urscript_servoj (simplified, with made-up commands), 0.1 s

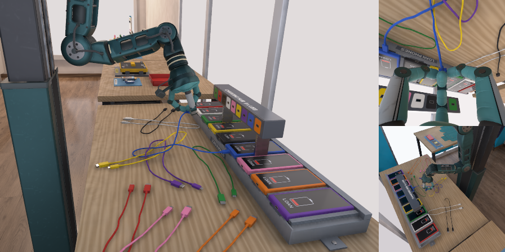R joints 16 -17 125 -25 -85 -98, 341 -85 122, 34 16 -93, 3 98 19, 13, tips 0 -14 137, 17 10 138, 9 -5 127. Torso joints 825. Base. Camera 61 -925 412, 29 89 -36, 95 -30 4
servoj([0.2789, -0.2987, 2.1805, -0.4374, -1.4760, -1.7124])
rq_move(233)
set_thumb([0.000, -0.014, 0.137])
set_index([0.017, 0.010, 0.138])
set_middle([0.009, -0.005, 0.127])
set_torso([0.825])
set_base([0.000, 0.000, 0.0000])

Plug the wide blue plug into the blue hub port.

servoj([0.4199, -0.2255, 2.2348, -0.4446, -1.6004, -1.7466])
rq_move(255)
set_thumb([0.000, -0.003, 0.129])
set_index([0.001, 0.000, 0.127])
set_base([0.000, 0.000, 0.0001])
